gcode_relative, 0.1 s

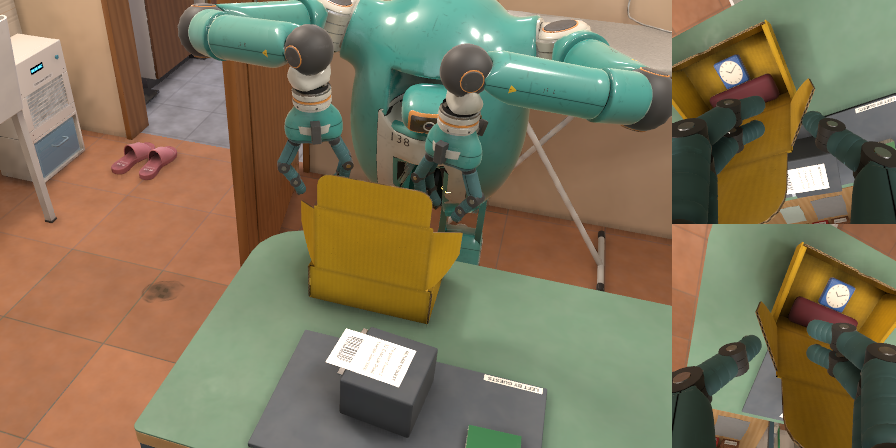R 469 -114 217, -2 4 -100, -43 90 5, 38, tips 0 -28 145, 12 27 147, -12 27 147. L 468 100 220, -3 -3 -100, 42 90 -4, 31, tips 0 24 145, 12 -24 147, -12 -24 147. Base. Camera 1378 205 844, -77 -24 -59, -31 95 1

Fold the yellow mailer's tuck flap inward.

T1 G91 G1 X-0.6 Y-10.4 Z-0.2 A3.8 B3.1 C-4.2 S72.8
T1 M100 (thumb) 0.0 -1.6 0.2
T1 M100 (index) 0.0 1.2 0.1
T1 M100 (middle) 0.0 1.2 0.1
T2 G91 G1 X-2.2 Y-1.8 Z10.6 A-2.0 B3.4 C5.0 S29.7
